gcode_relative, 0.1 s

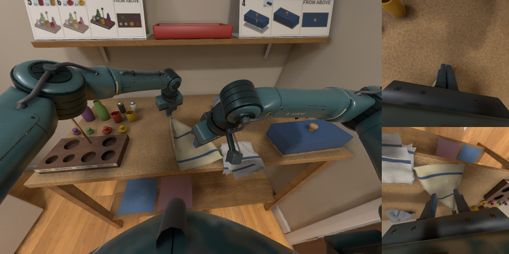R 385 -75 171, 39 19 -90, -42 91 1, 40. L 642 50 108, 34 15 -93, 42 -91 1, 2. Base. Head -6 41. Camera 113 -8 476, 75 -7 -66, -10 -100 0

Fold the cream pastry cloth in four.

T1 G91 G1 X-2.1 Y9.1 Z-8.3 A-0.3 B0.5 C-2.4 S40.0
T2 G91 G1 X0.0 Y0.0 Z0.0 A0.0 B0.0 C0.0 S0.0
